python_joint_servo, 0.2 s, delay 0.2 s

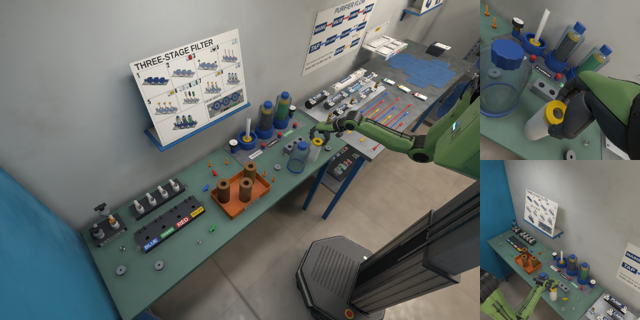R joints -2 11 100 -62 19, 478 -242 134, 0 0 -100, 97 -25 0, 45, tips 15 17 124, 24 77 125, 6 77 125, -10 42 56. Torso joints 936. Base. Camera 375 722 1010, 32 -56 -77, -84 -53 3
arm.servo_j([-0.035, 0.192, 1.746, -1.089, 0.326])
arm.gripper.move(0.045)
arm.move_thumb(0.015, 0.017, 0.124)
arm.move_index(0.024, 0.077, 0.125)
arm.move_middle(0.006, 0.077, 0.125)
arm.move_ring(-0.010, 0.042, 0.056)
torso.move(0.936)
base.move(0.000, 0.000, 0.000)

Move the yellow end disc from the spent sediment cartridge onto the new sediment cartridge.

arm.servo_j([-0.035, 0.189, 1.715, -1.057, 0.321])
arm.gripper.move(0.056)
arm.move_thumb(0.015, 0.010, 0.124)
arm.move_index(0.024, 0.084, 0.125)
arm.move_middle(0.006, 0.084, 0.125)
